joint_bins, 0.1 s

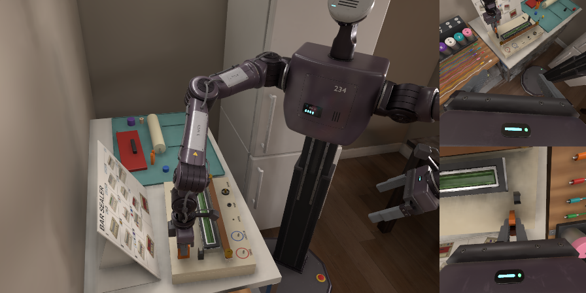R joints 89 25 -117 57 -66 13 -3, 606 -238 973, 0 0 -100, 78 62 0, 12. L joints 138 66 -126 103 -63 53 49, 469 219 1288, -2 -67 -74, -100 3 0, 110. Torso joints 879. Base. Camera 1181 124 1830, -75 -35 -57, -46 89 6

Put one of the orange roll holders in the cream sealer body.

128 128 128 128 128 128 128 17 128 128 128 128 128 128 128 255 128 128 128 128
